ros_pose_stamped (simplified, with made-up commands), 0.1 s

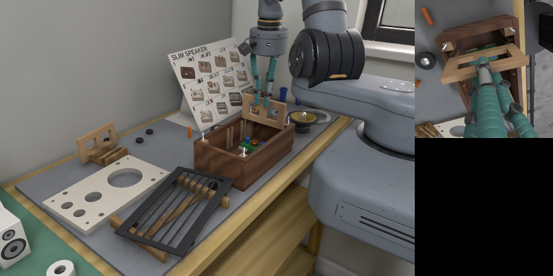R 447 -224 176, 0 0 -100, -88 -48 0, 19. Base. Camera 20 584 524, 55 -70 -47, -79 -62 0
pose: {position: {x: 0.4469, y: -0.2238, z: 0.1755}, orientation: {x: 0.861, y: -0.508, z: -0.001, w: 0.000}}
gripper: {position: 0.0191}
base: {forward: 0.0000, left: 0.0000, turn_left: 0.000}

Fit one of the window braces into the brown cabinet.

pose: {position: {x: 0.4469, y: -0.2238, z: 0.1695}, orientation: {x: 0.861, y: -0.508, z: -0.001, w: 0.000}}
gripper: {position: 0.0129}
